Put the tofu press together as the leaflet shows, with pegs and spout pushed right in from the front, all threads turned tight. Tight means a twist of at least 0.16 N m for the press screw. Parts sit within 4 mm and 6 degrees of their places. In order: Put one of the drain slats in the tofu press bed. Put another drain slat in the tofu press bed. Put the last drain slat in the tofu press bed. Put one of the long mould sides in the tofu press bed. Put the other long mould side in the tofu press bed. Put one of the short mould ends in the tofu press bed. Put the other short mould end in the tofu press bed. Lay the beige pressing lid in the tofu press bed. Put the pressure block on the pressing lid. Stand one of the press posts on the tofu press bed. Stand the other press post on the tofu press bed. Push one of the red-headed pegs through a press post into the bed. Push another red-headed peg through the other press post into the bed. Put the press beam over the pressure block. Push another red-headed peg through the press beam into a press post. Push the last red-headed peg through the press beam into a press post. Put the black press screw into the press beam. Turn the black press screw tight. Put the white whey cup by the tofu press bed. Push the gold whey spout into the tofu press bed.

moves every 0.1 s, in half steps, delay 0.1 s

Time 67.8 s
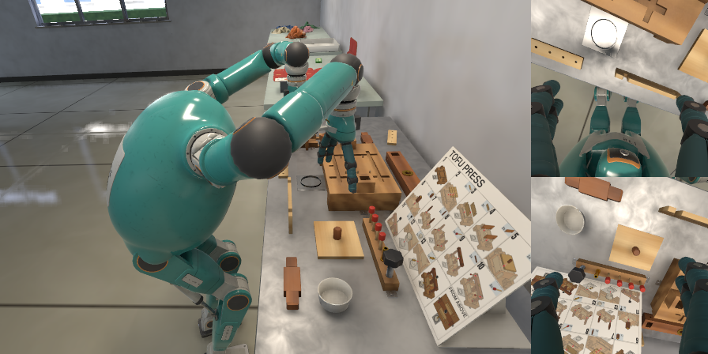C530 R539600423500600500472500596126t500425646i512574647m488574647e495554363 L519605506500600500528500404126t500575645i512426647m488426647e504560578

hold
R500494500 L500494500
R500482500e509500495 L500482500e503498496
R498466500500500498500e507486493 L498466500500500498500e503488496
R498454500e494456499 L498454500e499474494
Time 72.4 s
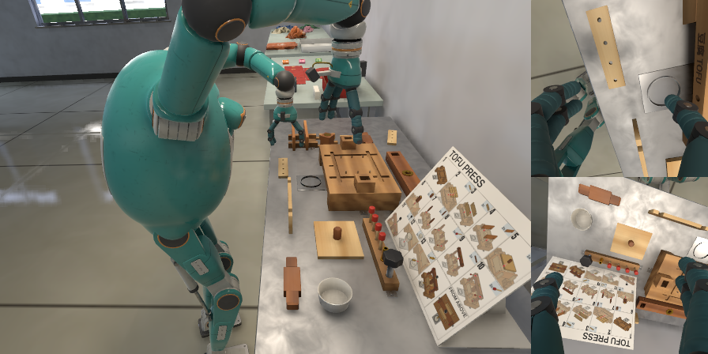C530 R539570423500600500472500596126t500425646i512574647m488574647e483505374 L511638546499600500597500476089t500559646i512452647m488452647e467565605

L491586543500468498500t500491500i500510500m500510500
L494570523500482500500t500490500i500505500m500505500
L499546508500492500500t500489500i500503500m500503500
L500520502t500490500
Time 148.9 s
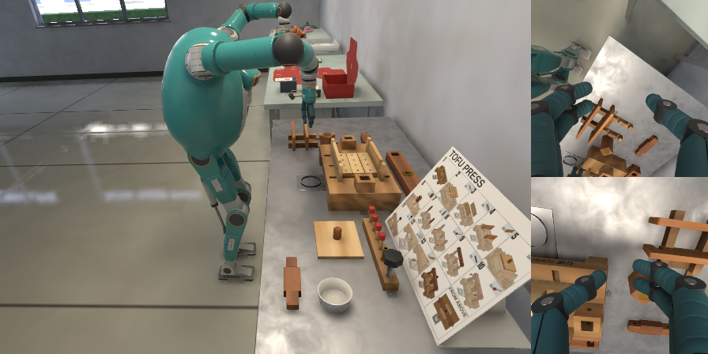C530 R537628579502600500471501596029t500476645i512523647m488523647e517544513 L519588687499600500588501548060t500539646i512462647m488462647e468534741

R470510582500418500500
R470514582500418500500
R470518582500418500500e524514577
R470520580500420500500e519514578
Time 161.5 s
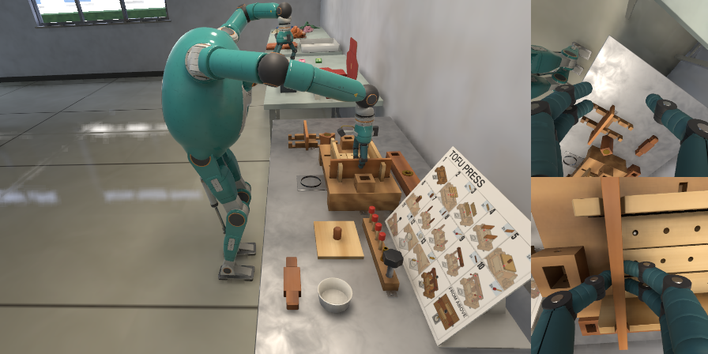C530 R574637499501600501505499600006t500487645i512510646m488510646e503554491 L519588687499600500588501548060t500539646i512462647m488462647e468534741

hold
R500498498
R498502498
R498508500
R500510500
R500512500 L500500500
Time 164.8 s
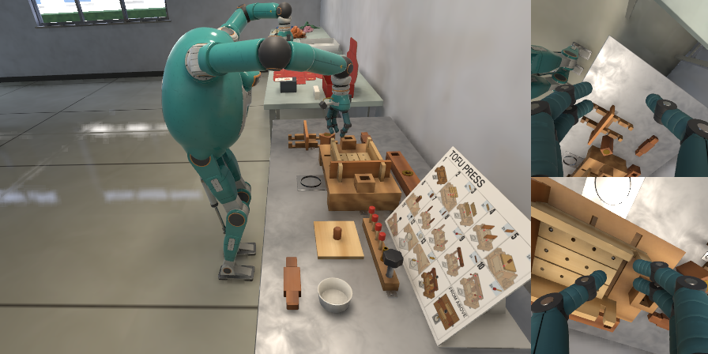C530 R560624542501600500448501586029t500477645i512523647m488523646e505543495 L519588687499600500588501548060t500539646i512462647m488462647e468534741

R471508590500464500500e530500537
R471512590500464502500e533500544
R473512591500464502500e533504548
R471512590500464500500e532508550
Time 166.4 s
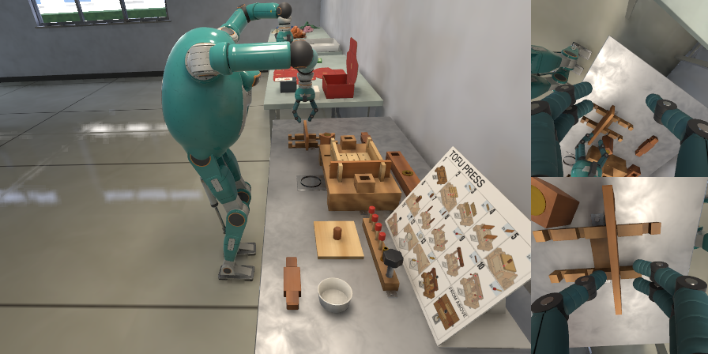C530 R538641614500600500400500504029t500477645i512523647m488523646e525556545 L519588687499600499588501548060t500539646i512462647m488462647e468534741

hold
hold
hold
R510516500
R518530499
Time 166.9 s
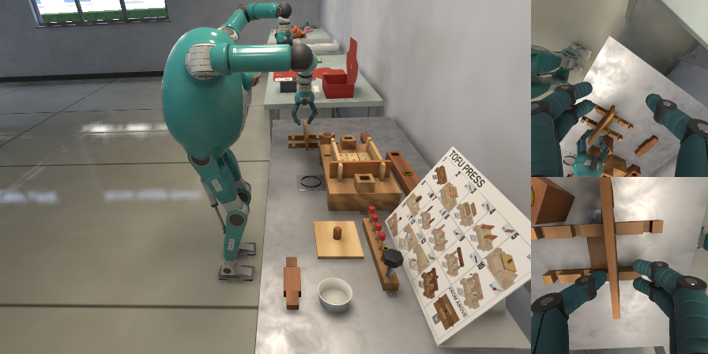C530 R538642615500600500400500504029t500477645i512523647m488523646e525557546 L519588687499600499588501548060t500539646i512462647m488462647e467534741

R514542498
R508544499
R504538501
R502526500
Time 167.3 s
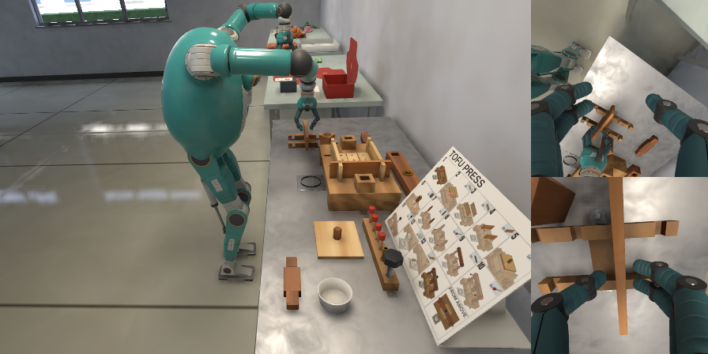C530 R541651614500600500400500504029t500477645i512523647m488523646e525564547 L519588687499600500588501548060t500539646i512462647m488462647e468534741

R500516500
hold
hold
Rt500503500i500496500m500496500
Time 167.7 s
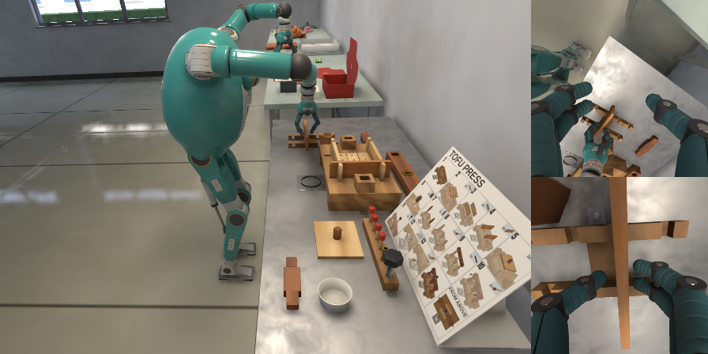C530 R541654614500600500400500504029t500477645i512523647m488523646e525565547 L519588687499600499588501548060t500539646i512462647m488462647e468534741

Rt500504500i500495500m500495500
Rt500504500i500495500
Rt500504500i500495500m500495500
Rt500504500i500495500m500495500
Rt500504500i500495500m500495500
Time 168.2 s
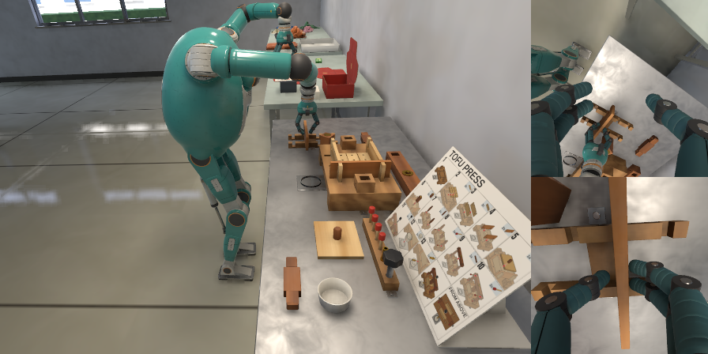C530 R541654614500600500400500504018t500482645i512517647m488517647e525565547 L519588687499600499588501548060t500539646i512462647m488462647e468534741

Rt500504500i500495500m500495500
Rt500504500i500495500m500495500
Rt500504500i500495500m500495500
Rt500503499i500496499m500497499
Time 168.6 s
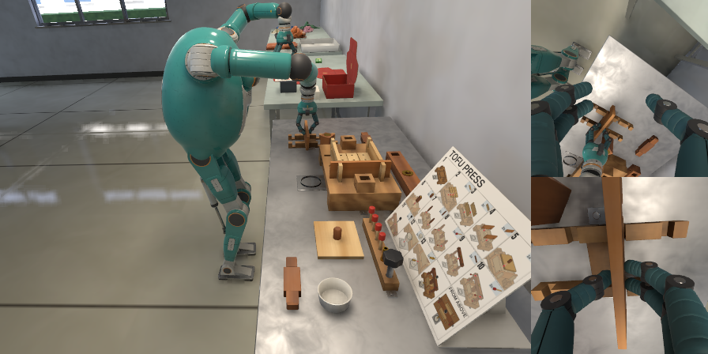C530 R541654614500600500400500504009t500486646i512512647m488512647e525565547 L519588687499600499588501548060t500539646i512462647m488462647e468534741

R500500500t500511495i500490496m500491496
Rt500519490i500484492m500485493
Rt500522488i500482491m500483492
Rt500522489m500483492
hold
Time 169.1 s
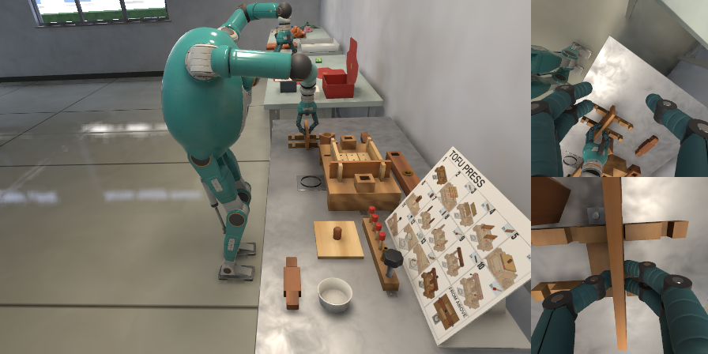C530 R540654614500600500400500504006t500487644i512511647m488511646e525565547 L519588687499600499588501548060t500539646i512462647m488462647e468534741

hold
R500482500
R500462500e502470498
R502448498500502500500
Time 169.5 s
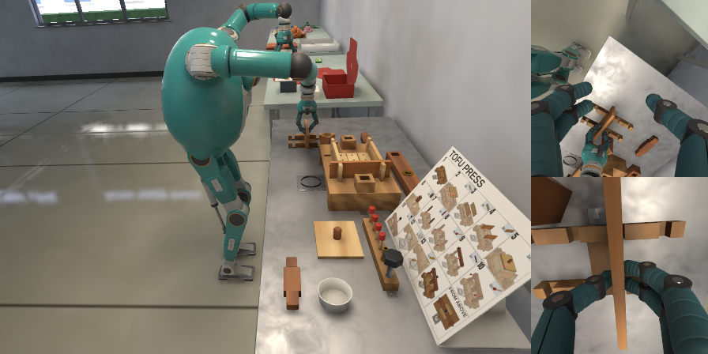C530 R541650614500600500400500504006t500488644i512511647m488511646e525562547 L519588687499600499588501548060t500539646i512462647m488462647e468534741

R506442491500506500500
R513436470500522500500
R525432445500540500500
R534434429500550500500
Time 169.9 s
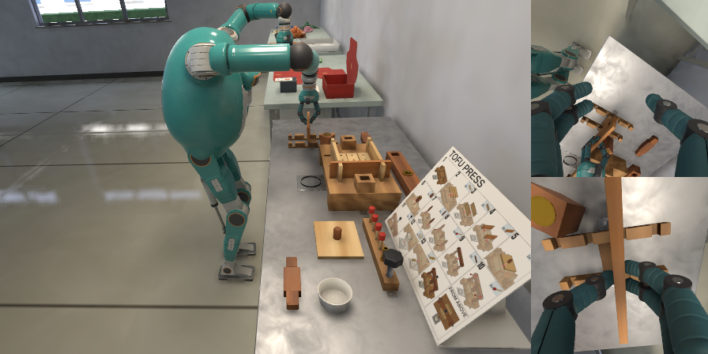C530 R544636608501600500402500521006t500488644i512511646m488511646e525553539 L519588687499600499588501548060t500539646i512462647m488462647e468534741

R538442419500554502500e486456435
R540446417500556502500
R542452416498556502500
R545462412500556500500
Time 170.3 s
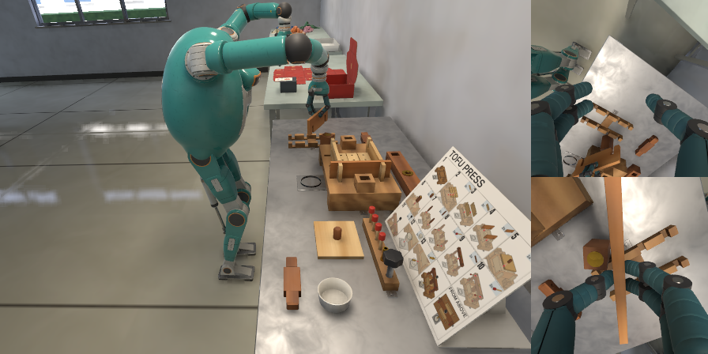C530 R552624590500600500419500559006t500488644i512511646m488511646e521545524 L519588687499600499588501548060t500539646i512462647m488462647e468534741

R546470408500556500500
R544476406500556502500
R546480404500556500500e477484456
R548482407498554500500e480486462
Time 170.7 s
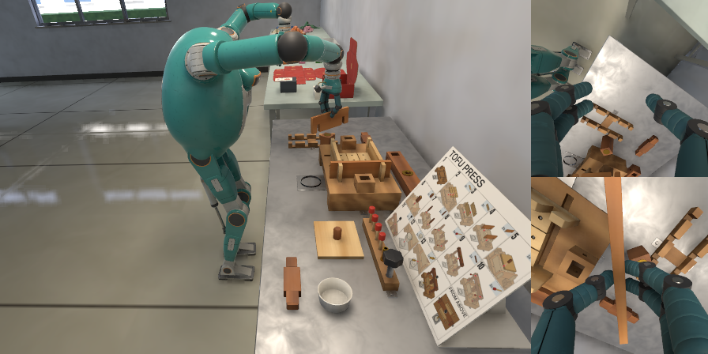C530 R562618569500600500451500587006t500488644i512511646m488511646e516542512 L519588687499600499588501548060t500539646i512462647m488462647e467534741

R548480405498556500500e481492466
R546486404500556500500e485498471
R545488410500552500500e486498477
R534508431500540500500
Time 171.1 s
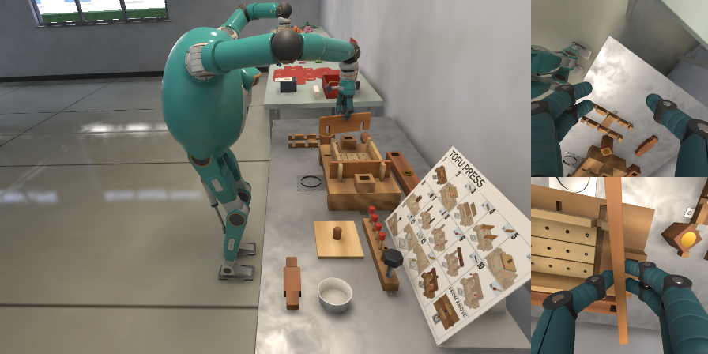C530 R573615548500600500492500600006t500488644i512511646m488511646e512541506 L519587687499600500588501548060t500539646i512462647m488462647e467534741

R521522457500526500500
R512516480498512500500
hold
hold
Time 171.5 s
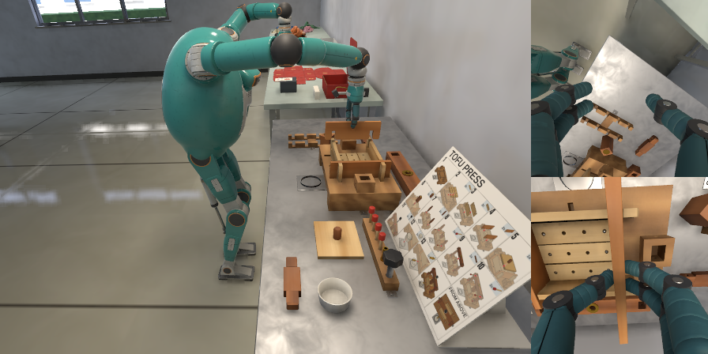C530 R576618542500600499504501600006t500488644i512511646m488511646e512543505 L519588687499600499588501548060t500539646i512462647m488462647e468534741

hold
R500504500502500498500
R502506500505502497500
R502506498507502497500
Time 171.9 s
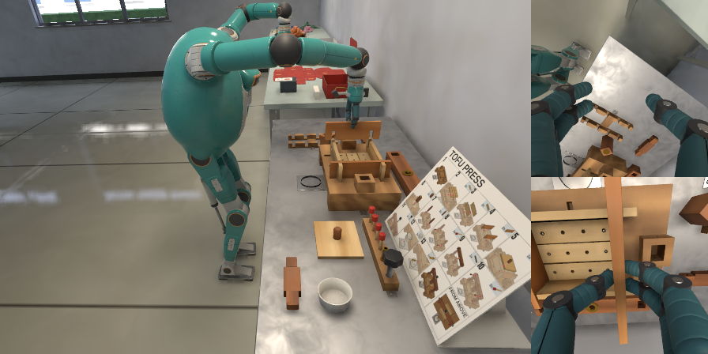C530 R576619542501600501504499600006t500488644i512511646m488511646e512543504 L519588687499600499588501548060t500539646i512462647m488462647e468534741

R500508498
R500516500502500498500
R500522502
R500530502
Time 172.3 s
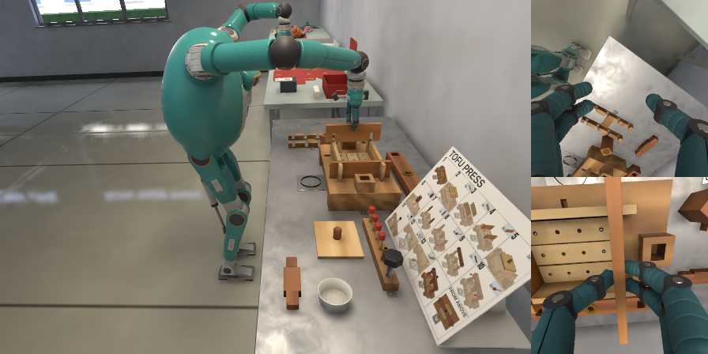C530 R576622542503600503504497600006t500488644i512511646m488511646e511545503 L519588687499600499588501548060t500539646i512462647m488462647e468534741

R500538500
R500540498500502500500
R500534498
R500520500
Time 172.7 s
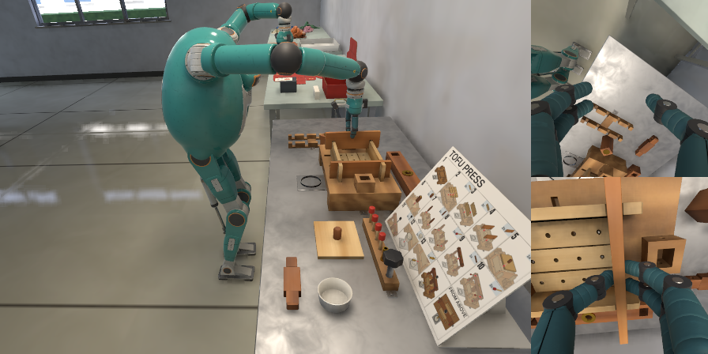C530 R576630542502600503505496600006t500488644i512511646m488511646e512550504 L519588687499600499588501548060t500539646i512462647m488462647e468534741

hold
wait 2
R500502502
R500504502502500500500
R500506502
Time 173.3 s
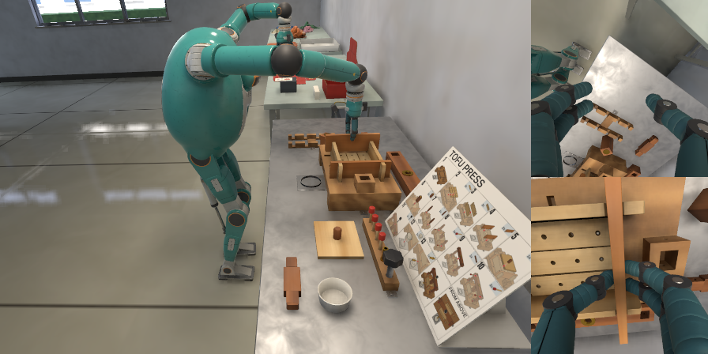C530 R576631542503600504505496600006t500488644i512511646m488511646e512551504 L519588687499600500588501548060t500539646i512462647m488462647e468534741

R500508500e502498502
R500510500
R500510500
R500512500
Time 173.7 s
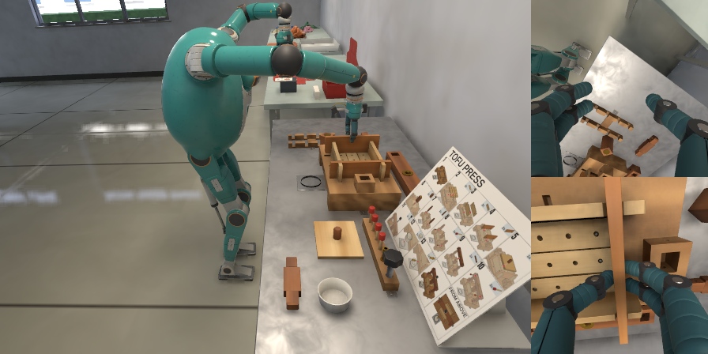C530 R576633542503600504505496600006t500488644i512511646m488511646e513551504 L519588687499600499588501548060t500539646i512462647m488462647e468534741

R500512498
R500510498
R500510500
R500510500
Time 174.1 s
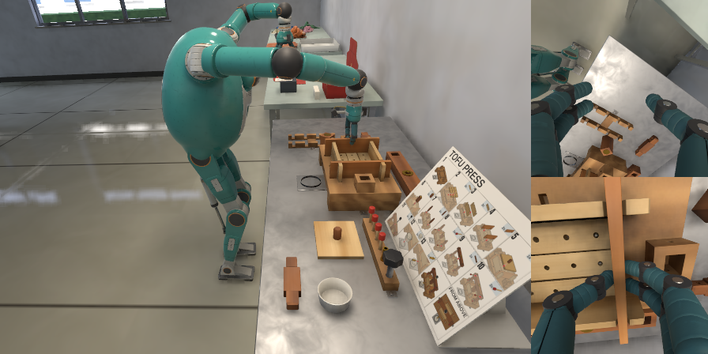C530 R576636542502600504505496600006t500488644i512511646m488511646e513553504 L519588687499600499588501548060t500539646i512462647m488462647e468534741

R500510500
R500510500
R500508500
hold
